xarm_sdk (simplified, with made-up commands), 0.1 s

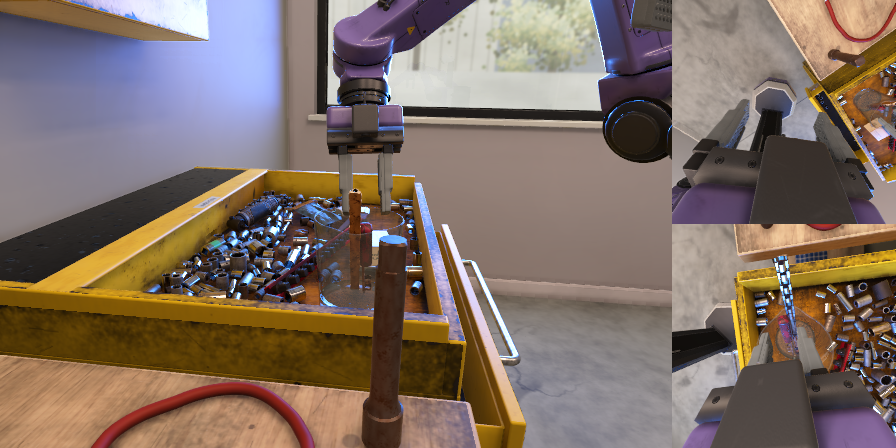R 470 -387 169, 21 37 -91, 81 -58 -5, 37. L 527 -28 351, 0 0 -100, 0 -100 0, 94. Camera 795 33 307, -53 -80 -30, -84 55 2
right.set_servo_cartesian([469.8, -387.5, 169.0, -176.9, -24.6, 53.3])
right.set_gripper_position(335)
left.set_servo_cartesian([526.8, -27.6, 351.0, -180.0, 0.0, 0.0])
left.set_gripper_position(850)

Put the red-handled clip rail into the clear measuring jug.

right.set_servo_cartesian([463.4, -400.3, 222.8, -176.9, -24.6, 53.3])
right.set_gripper_position(498)
left.set_servo_cartesian([526.4, -27.5, 351.3, -180.0, -0.1, 0.0])
